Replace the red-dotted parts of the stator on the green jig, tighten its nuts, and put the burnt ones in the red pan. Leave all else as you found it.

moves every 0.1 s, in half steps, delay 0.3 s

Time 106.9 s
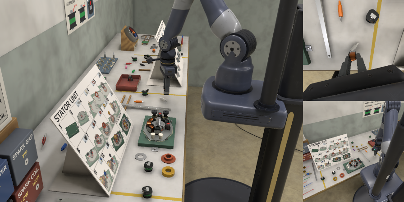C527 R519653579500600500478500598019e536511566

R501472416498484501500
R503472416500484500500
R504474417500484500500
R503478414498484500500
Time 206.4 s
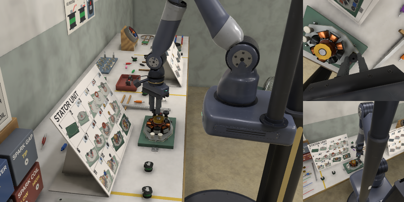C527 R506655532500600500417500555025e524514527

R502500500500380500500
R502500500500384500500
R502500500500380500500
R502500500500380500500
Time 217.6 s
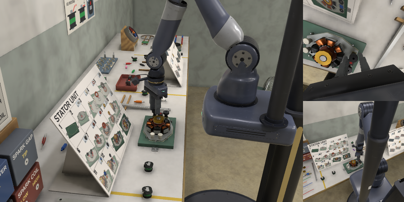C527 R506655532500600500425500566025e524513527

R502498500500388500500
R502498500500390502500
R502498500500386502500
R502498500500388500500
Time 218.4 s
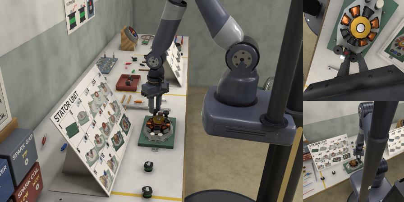C527 R506655532500600500445500417024e525513527

R502498500500386502500
R502498500500388500500
R502498500500386500500
R502498500500388500500
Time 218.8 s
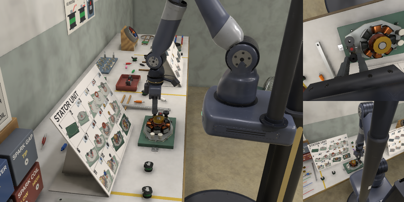C527 R506655532500600500516500401024e525513527

R502498500502396500500
R502498500500432502500
hold
R501500502500498500500
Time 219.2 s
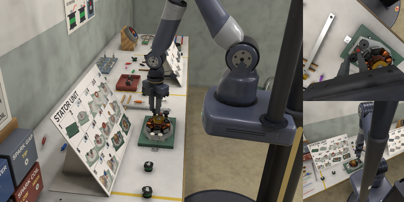C527 R506655532500600500587500451024e525513527

hold
hold
hold
R502496500
R502494500
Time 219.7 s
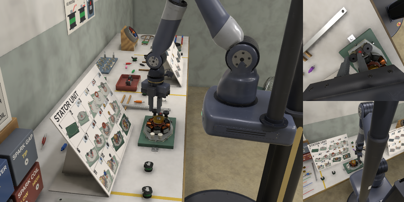C527 R506655532500600499589500454024e525513527

R502494500
R502494500
hold
hold
hold
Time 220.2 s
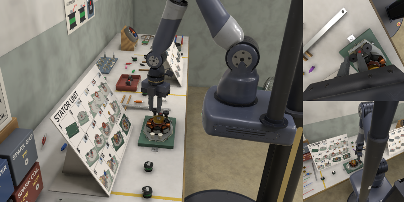C527 R506654532500600500589500454024e526512527

R500492500
R500480502
R500464506
R496450516
R485454544
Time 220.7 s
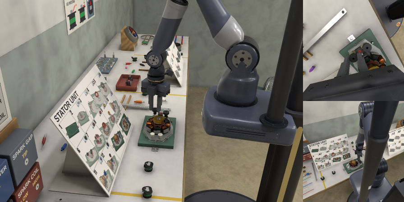C527 R506652532500600500589500454024e527511526

R474470570
R475510574
R479548559
R487570536
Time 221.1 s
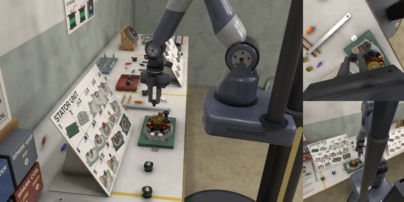C527 R504643538500600500589500454024e535506529

R494576517
R499566506
R502548500
R502532500
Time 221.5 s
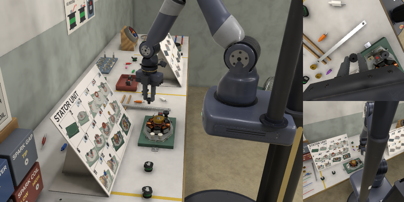C527 R500656549500600499589499454024e524517538

R500520500
hold
hold
hold
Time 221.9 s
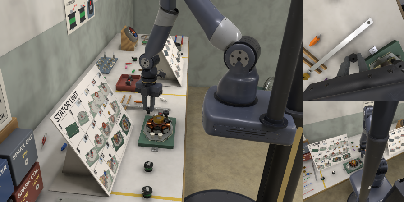C527 R500664550500600500589500454024e519524541

hold
R502502499500500500515
R502502499500500500509
hold
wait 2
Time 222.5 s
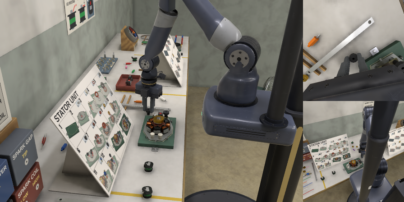C527 R500665550500600500589500454029e519524541

hold
R500484500
R500470500500508500500
R502464500500542500500
R504464499500578500505
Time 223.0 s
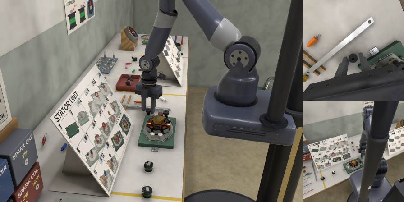C527 R500664549500600500589500454033e519523541

R505464497500596500500
R505466495500604500500
R508468494500610500497
R511470490498610500500
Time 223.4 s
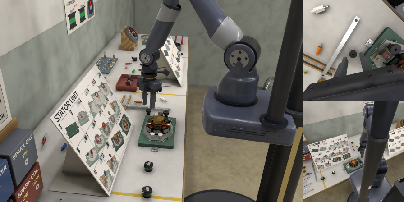C527 R500655549500600500547500412038e525517538

R514472487498610500500
R516476485500610500500
R518482484500608500500
R519486480498608500500
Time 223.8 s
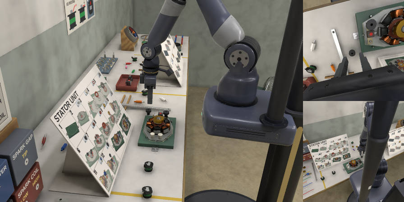C527 R502649547500600500476500403035e530511535

R522490477498608500500
R525492475500608500500
R530496472500610500500
R530500472498610500500
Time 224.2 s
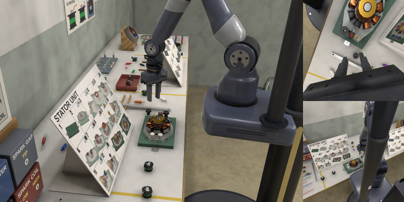C527 R506646543500600500413500451035e533508532

R528502472498610500500
R528504472500610500500
R527506474500608500500
R524508477498610500500
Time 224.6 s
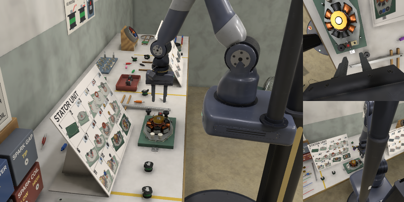C527 R513646536500600500409500541035e535506529

R519514482498610500500
R516520485500606500500
R511522490500586500500
R505522495500560500500
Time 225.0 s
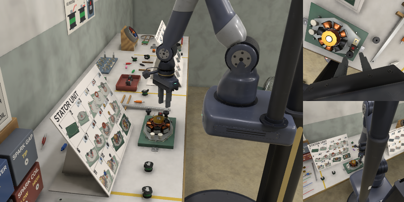C527 R517648532500600500458500591035e534506527

R502526499500532500500
R502526500500512500500
R502516500
hold
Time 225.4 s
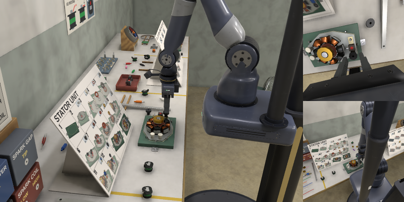C527 R518654530500600500506500600035e528511528

hold
hold
R500500500500500500495
R500500498500500500481
hold
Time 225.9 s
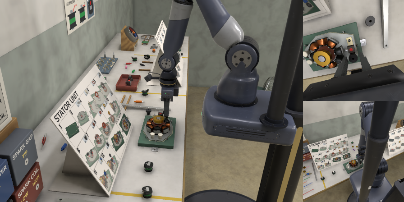C527 R518656530500600500506500600035e526512528

hold
hold
R500498500500492500500
R500498500500450500500
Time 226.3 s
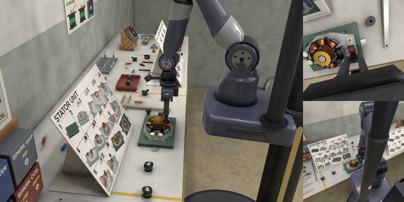C527 R518656530500600500506500600025e526512528

R500498500500404500500
R502498500500384500500
R502498500500382500500
R502498500500384500500
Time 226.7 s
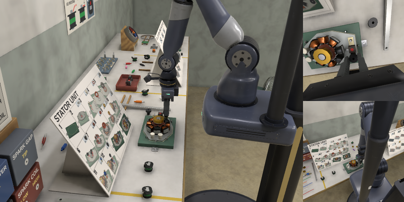C527 R518656530500600500470500595025e526512528

R500498500500382500500
R500498500500380500500
R500498500500382500500
R502498500500382500500
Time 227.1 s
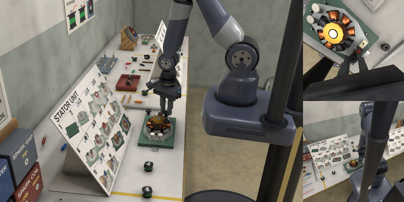C527 R518656530500600500407500536025e526512528

R502498500500380500500
R502498500500380500500
R500498500500382502500
R500498500500384502500
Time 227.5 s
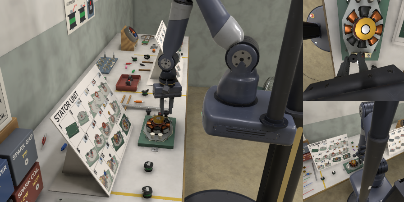C527 R518656530500600500408500460025e526512528

R500498500500384502500
R500498500500380502500
R500498500500382502500
R500498500500382500500
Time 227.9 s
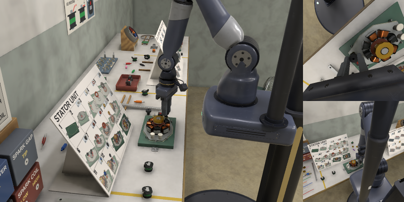C527 R518656530500600500474500403025e526512528

R502498500500382500500
R502498500500380500500
R502498500500380500500
R502498500500382500500
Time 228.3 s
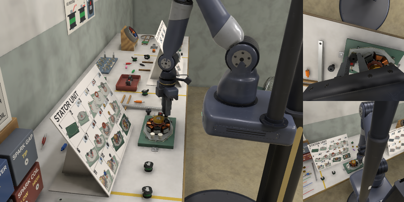C527 R518656530500600500567500426025e526512528

R502498500500382500500
R502498500500380500500
R502498500500382500500
R502498500500380500500
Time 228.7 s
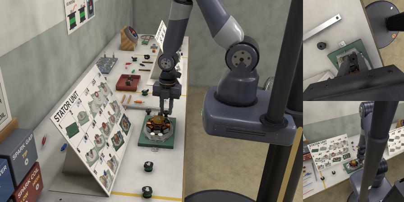C527 R518656530500600500600500507025e526512528

R500498500500396500514
R500498500500480500506
R502498500500570500500
R502500500500610500500
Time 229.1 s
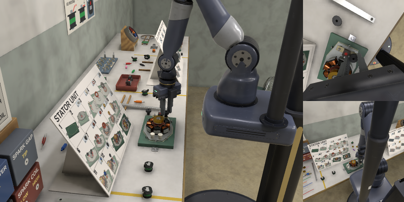C527 R518655530500600500561500580026e526512528

R502500500500618500500
R500500500500618500500
R500500500500616500500
R502500500500616500500
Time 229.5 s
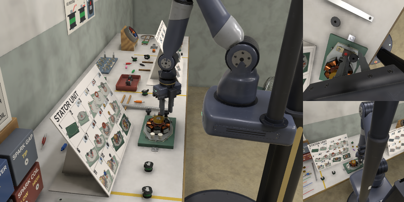C527 R518655530500600500594500534031e526512528

R502498500500616500500
R502498500500620500500
R502500500500616500500
R500500500500620500500
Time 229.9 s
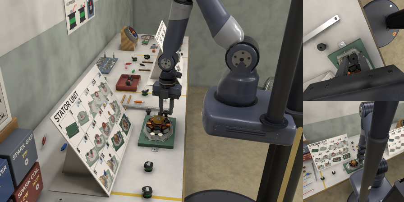C527 R518655530500600500579500438031e526512528

R500500500500620500500
R502498500500616500500
R502498500500620500500
R502500500500620500500
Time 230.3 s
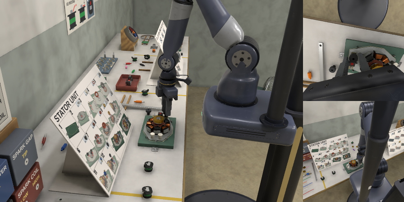C527 R518655530500600500502500400031e526512528

R500500500500616500500
R500500500500616500500
R500498500500620500500
R502500500500618500500
